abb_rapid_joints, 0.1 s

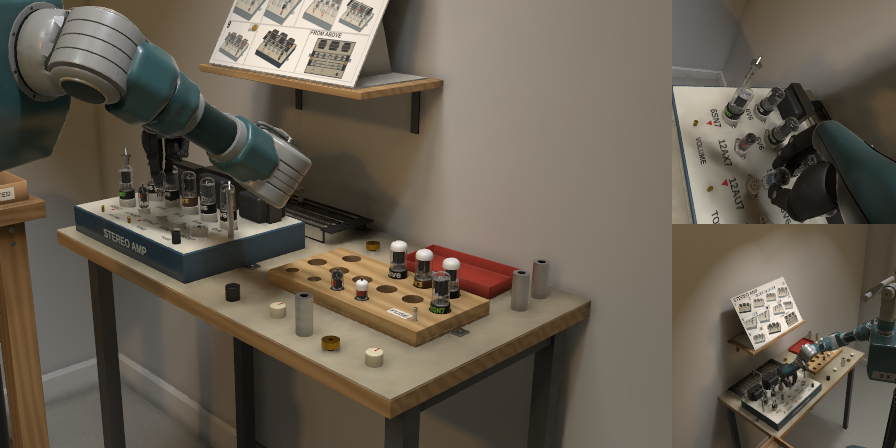R joints 51 22 -63 113 29 -90 53, 501 59 942, -2 0 -100, 95 30 -2, 14, tips 16 32 124, 24 62 125, 6 60 125, -9 41 58, -20 37 55. Torso joints 728. Base. Camera -825 -877 1361, 87 38 -31, 40 -92 1
MoveAbsJ [51.4,21.9,-63.0,112.5,29.2,-90.3,53.2], vmax, fine, tool0;
g_MoveTo 13.8;
Set_thumb [15.7,32.5,124.2];
Set_index [23.6,62.0,125.3];
Set_middle [6.4,60.5,125.4];
Set_ring [-9.3,40.5,58.5];
Set_little [-19.7,36.9,55.0];
Set_torso [728.0];
Set_base [0.0,0.0,0.0];

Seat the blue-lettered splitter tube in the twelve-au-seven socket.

MoveAbsJ [50.7,21.6,-63.5,111.5,27.9,-88.8,53.3], vmax, fine, tool0;
g_MoveTo 0.0;
Set_thumb [17.4,53.4,117.0];
Set_index [21.8,51.6,122.0];
Set_middle [5.9,49.4,120.1];
Set_ring [-9.5,39.9,58.7];
Set_little [-18.9,36.9,55.3];
